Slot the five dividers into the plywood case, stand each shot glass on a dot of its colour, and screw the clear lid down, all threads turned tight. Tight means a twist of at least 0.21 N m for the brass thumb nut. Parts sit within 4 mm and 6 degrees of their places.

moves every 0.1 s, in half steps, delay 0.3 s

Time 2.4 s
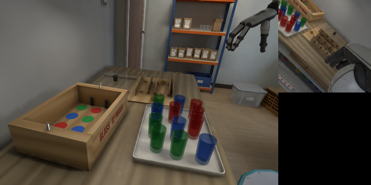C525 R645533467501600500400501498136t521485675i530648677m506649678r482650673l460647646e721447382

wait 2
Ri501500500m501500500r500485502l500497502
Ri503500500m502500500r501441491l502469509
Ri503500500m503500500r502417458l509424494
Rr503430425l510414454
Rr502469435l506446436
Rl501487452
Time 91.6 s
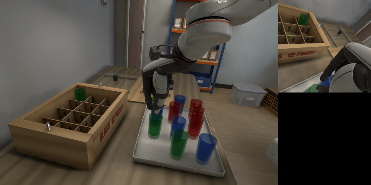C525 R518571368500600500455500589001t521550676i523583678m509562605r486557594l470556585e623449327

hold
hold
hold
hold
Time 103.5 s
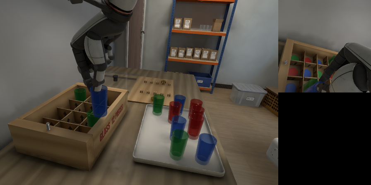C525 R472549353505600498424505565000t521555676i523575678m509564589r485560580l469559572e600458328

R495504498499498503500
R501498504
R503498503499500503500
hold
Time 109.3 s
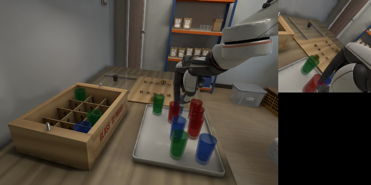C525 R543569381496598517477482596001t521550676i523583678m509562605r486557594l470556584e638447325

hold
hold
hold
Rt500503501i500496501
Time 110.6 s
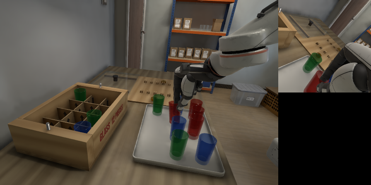C525 R543573381496598517477482596000t521555678i523577679m509562605r486557594l470556584e635448326

R453428506500494500500i502486495m500500495r500500496l501501496
R423462511500490500500m500500496r500500496
R403488515502488499500m500500496r500501496l500501497
R397498517503488501500m500500496r500501496l500501497
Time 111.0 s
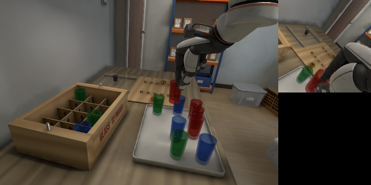C525 R541553381495598517477482596000t521556676i524575678m509561600r486557590l470556581e646447324

R399498516503488503500m500500496r500501496l500501497
R399498516503488503500m500500496r500501496l500501497
R398498515504488505500
R399498516504488505500m500501497r499502498l500501498
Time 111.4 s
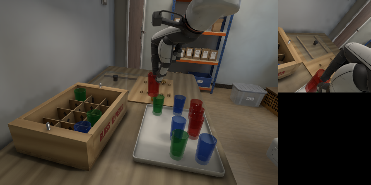C525 R518548384495598517468482593000t521556676i523575678m509562594r486558584l469558576e632448326

R399498516502488506500
R399498516502488506500m500502498r499502498
R398498515504486505500
R400496514504486505500
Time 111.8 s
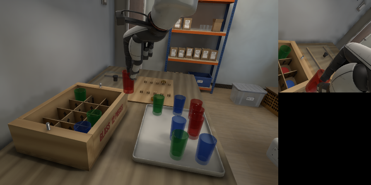C525 R496548388493598519460480590000t521556676i523575678m509563590r486559581l469559573e615452330

R415502512504490505500
R440514511503492503500
R465516505
R488508503
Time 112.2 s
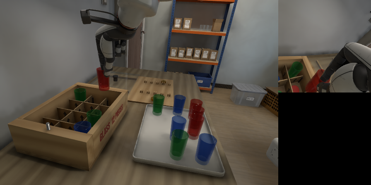C525 R476548391490598519453479586000t521556676i523575678m509564589r485560580l469559572e598459333

hold
R502496499
hold
R503510501500500504500
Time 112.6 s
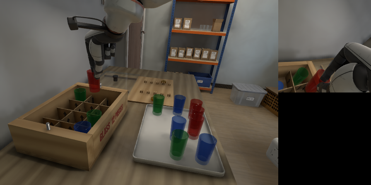C525 R467551392489597520450477584000t521556676i523575678m509564589r485560580l469559572e591464335

R504532505498500507500
R505554507498500507500
R503568503
R503570501
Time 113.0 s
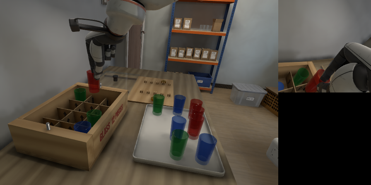C525 R467553392487597520451476584000t521556676i523575678m509564589r485560580l469559572e592463335

R502560499
R502546499
R502532499
R503518501
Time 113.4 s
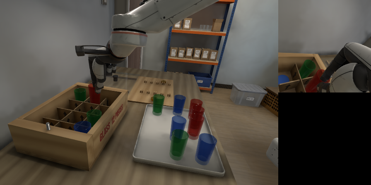C525 R467566393485597519451476584000t521556676i523575678m509564589r485560580l469559572e588466336

hold
hold
R502498499
hold
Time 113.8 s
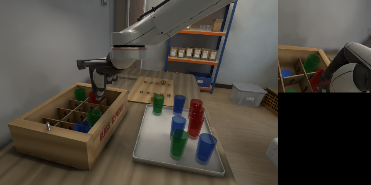C525 R467574393485597519451476584000t521556676i523575678m509564589r485560580l469559572e585469337

Rt501507498i501493498
Rt500499500i500499500
Ri500501500
Rt500498500i500501500
Rt500499500i500502500
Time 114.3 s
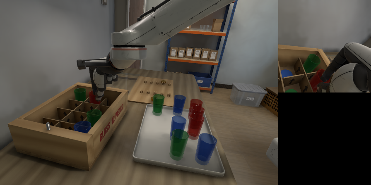C525 R467574393485597519451476584000t521556676i523575678m509564589r485560580l469559572e585469337

Rt500498500i499503500
Rt500497500i499504499
Rt500498500
Ri500503500m500499502r500499502l500499502
Rm500501505r501496504l500500504
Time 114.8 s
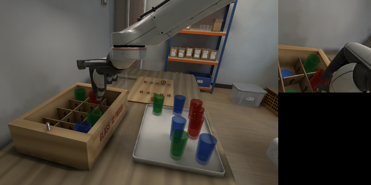C525 R467574393485597519451476584000t521553677i523578678m509564589r485560580l469559572e585469337

R502484499m500500507r501498508l500499505
R502458499m500496508r500499506l501497508
R517436500498504501500i499501500m500498509r500500504
R544432502497510499500r500500503l501499503
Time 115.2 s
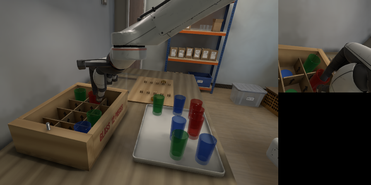C525 R467574393485597519451476584000t521551676i523581678m509564593r486558583l468559575e585469337

R572446504497516499500t500498500i499502500m500502505r500500503l501500502
R594476504497522497500i500501500m500500503r500500503l501500502
R607498505496526495500r500500503
R612502505496528495500r500500503l500499502
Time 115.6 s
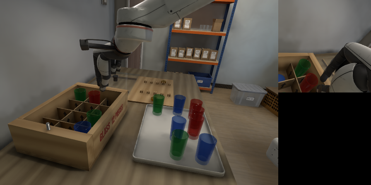C525 R473561393485597519455476586000t521551677i522582678m509562602r486557589l469556582e592464335

R612500505496530495500
R611502503496530495500
R609504504496528495500
R612502505498528494500
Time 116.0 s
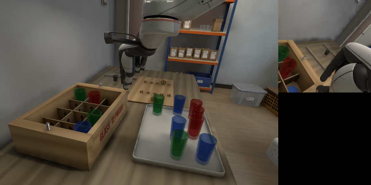C525 R496560394490598519473479594002t521550676i522583678m509562605r486557593l470555585e604456333

R612502505498528494500
R611502503498528494500
R609504504498528494500
R609508504500528494500
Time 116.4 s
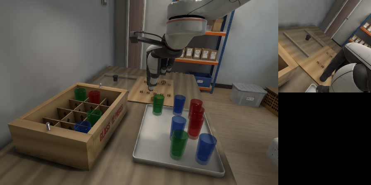C525 R520560395495598518493482598001t521550676i522583678m509562605r486557594l469555585e616451331

R589520503500524494500
R553536503500514496500
R525536503499508496500
R509520501
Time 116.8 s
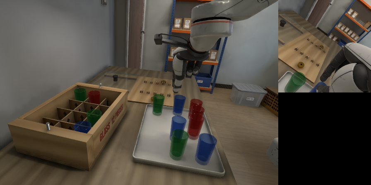C525 R543562395500598518512483598001t521550676i522583678m509562605r486557594l469555585e627448328

hold
hold
hold
R501518502
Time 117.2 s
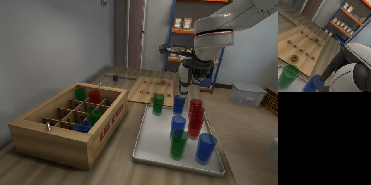C525 R548567396502599517517483597001t521550676i522583678m509562605r486557594l469555585e627449329

R501536502
R501542502
R501536502
R502520499
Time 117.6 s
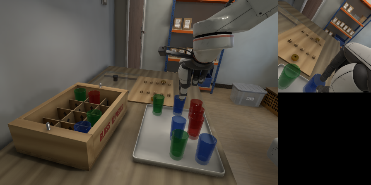C525 R548570396503599517517483597001t521550676i522583678m509562605r486557594l469555585e625449329

hold
hold
hold
Rt500503500i500497500
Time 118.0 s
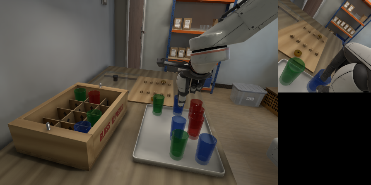C525 R548576396503599517517483597001t521550676i522583678m509562605r486557594l469555585e620450331

Rt500505500i500495500
hold
Rt501504500i501495500
Rt501504500i501495500
Rt500502500
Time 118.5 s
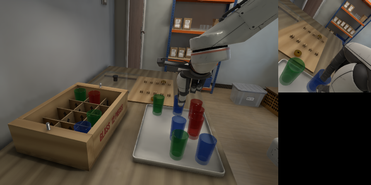C525 R548576396503599517517483597000t521552677i523581678m509562605r486557594l469555585e621450331

Rt501504498i501495498r500500499l501501499
Rt501510496i502490495m500500496r500500496l501501496
R500496500t501515494i502486494
R500474500t501512496i501489496m500500495r500500496l501501496
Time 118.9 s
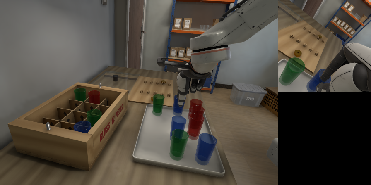C525 R548576396503599517517483597000t521555677i523577679m509562605r486557594l469555585e621450331

R502448499t501506498i501494498m500500495r499500496l501501496
R502422499t502507498i502492497r499500496
R500406500t501506499i501493498m500500496r500501496l500501497
R484402498500496500500t502507498i501492497m500500496r500501496l500501497
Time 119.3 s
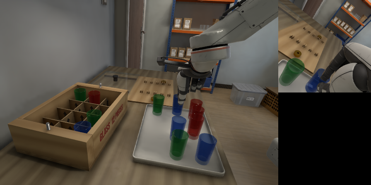C525 R548575396503599517517483597000t521557676i523576678m509562601r486557590l470556581e622450330

R465416492500490500500t502509497i501490496m500500496r500501496l500501497
R435448489500484500500t502511497i502488496m500500496r500501496l500501497
R409478487500478500500t502512496i502488496m500501496l500501497
R397496485500476500500t502513496i502487495r499502498
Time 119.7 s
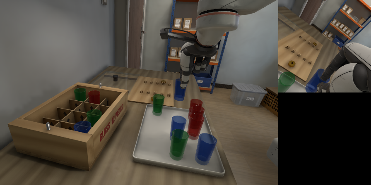C525 R547555396502599517516483597000t521556676i523576678m509562595r486558584l470558576e633448327

R394500482501474502500m500501498
R396500481501474504500r499502499
R398498482501474504500
R398498482501474504500
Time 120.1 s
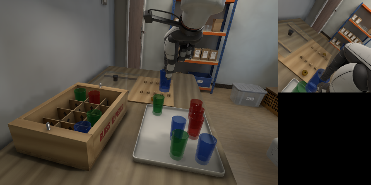C525 R529548393500599517501483599000t521557676i523576678m509563590r486559580l469559573e626449328

R399500484501474504500
R399500484502474506500
R396498483502472506500
R398498482502474506500
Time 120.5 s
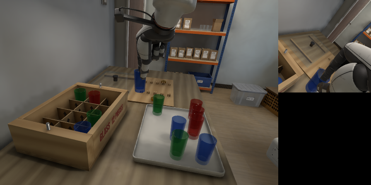C525 R505548389497598517482482597000t521557676i523576678m509564590r485560580l469559572e613452330

R398498482502474506500
R399498484503474503500
R398496482504474505500
R398498482504474505500
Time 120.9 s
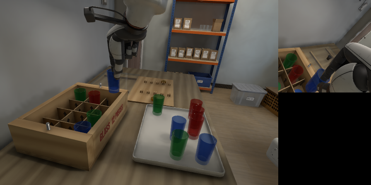C525 R485548386493598518466481592000t521557676i523576678m509564590r485561580l469559572e601458331

R401500483502474506500
R422510488502480506500
R450518492502486506500
R476514494
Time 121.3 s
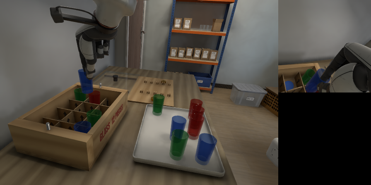C525 R460548382489598518448479582000t521557676i523576678m509564590r485561580l469559572e588466332

R493502498
hold
hold
R505520507497500503500
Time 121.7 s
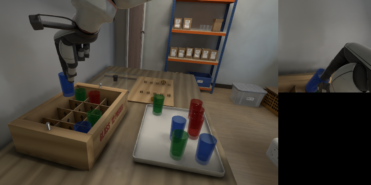C525 R448551380487597518439477576000t521557676i523576678m509564590r485561580l469559572e581472333

R507544512495500504500
R506564510495500504500
R504570505
R504568500
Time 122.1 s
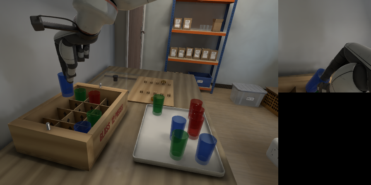C525 R447553380485597517439477576000t521557676i523576678m509564590r485561580l469559572e581472333

R502558499
R502540499
R503526501
R503510501t503513495
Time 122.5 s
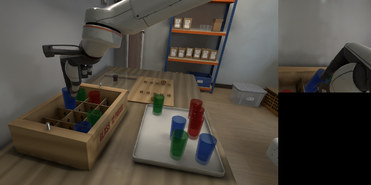C525 R448566381483597515440478577000t521557676i523576678m509564590r485561580l469559572e578475334

hold
hold
hold
R502500499t502506498i501494498
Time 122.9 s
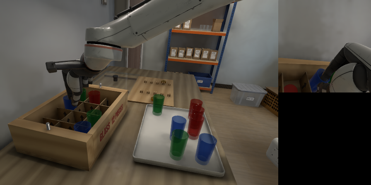C525 R448575382483597515440477577000t521557676i523576678m509564590r485561580l469559572e576477335

Rt500501500i500501500
Rt500499500
Rt500498500i500501500
Rt500498500i500502500
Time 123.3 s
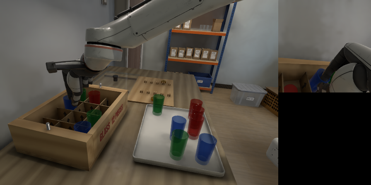C525 R448575381483597515440477577000t521556676i523576678m509564590r485561580l469559572e576477335

Rt500498500
hold
hold
R502482499
R502458499i499502500m500500503r500498503l500499502
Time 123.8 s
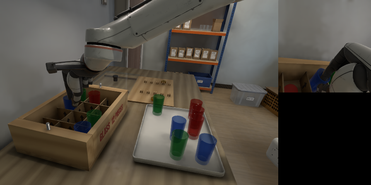C525 R448575381483597515440478577000t521554676i523578678m509564590r485561580l469559572e576477335

R511438506499502498500m500501505r501498506l499500504
R530428516499506496500t500499500i499502500m500500506r501499505l500499505
R551440531498510494500t501497500i500502500m499501506r501499509l502496505
R572470545497514493500t501497501i500502500m499498509r499499507l502497505
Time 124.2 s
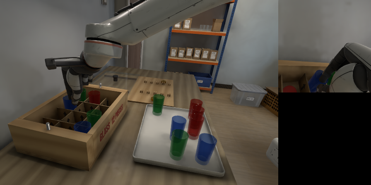C525 R448571381483597515440477577000t521553676i523579678m509564590r486560580l469559573e577476334

R572502545497516493500m500497506r499499506l501499505
R551524531498512494500m500498505r499500503l500501504
R528528517m500500503l500500503
R513516506501502497500
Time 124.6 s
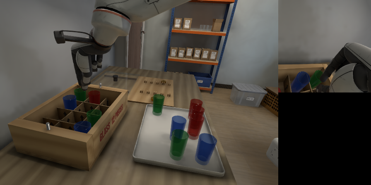C525 R458560388487598515445480581001t521551676i523582678m509564599r487558590l470555580e585469335

R504502500m500500502
hold
hold
R502522499
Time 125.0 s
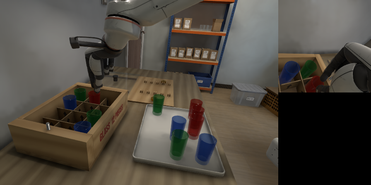C525 R466564392490598515449483584001t521550677i523583678m509562605r486558593l469556584e587467337

R503542501
R503548501
R502536499
R502520499
